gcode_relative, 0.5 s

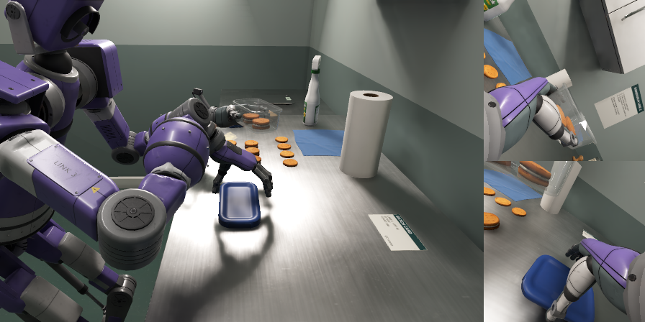R 496 -33 41, 4 6 -100, 100 0 4, 96, tips 15 -16 121, 21 110 122, 4 110 123, -12 111 120. L 531 157 174, 41 -89 20, -91 -41 2, 71, tips 13 -2 125, 20 -88 125, 4 -88 126, -12 -86 122. Camera 474 -729 450, 3 90 -43, 100 -3 1

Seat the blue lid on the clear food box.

T1 G91 G1 X1.2 Y1.1 Z-25.0 A0.0 B0.0 C0.0 S95.5
T1 M100 (thumb) -0.3 5.8 1.7
T1 M100 (index) -0.1 -4.9 2.1
T1 M100 (middle) 0.1 -7.9 1.1
T1 M100 (ring) 0.1 -9.0 0.9
T2 G91 G1 X0.0 Y0.0 Z0.0 A0.0 B0.0 C0.0 S56.1
T2 M100 (thumb) 1.7 0.0 0.0
